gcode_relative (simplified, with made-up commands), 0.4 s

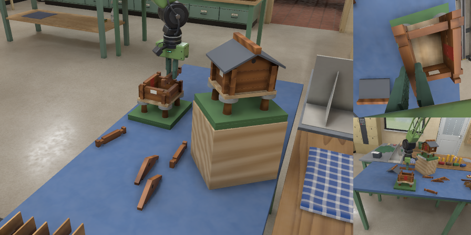R 862 219 157, 0 0 -100, -89 46 0, 13. Base. Camera 808 -998 676, 5 87 -49, 100 -5 2

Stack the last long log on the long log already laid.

G91 G1 X0.5 Y0.2 Z-23.0 A0.0 B0.0 C0.0 S0.0
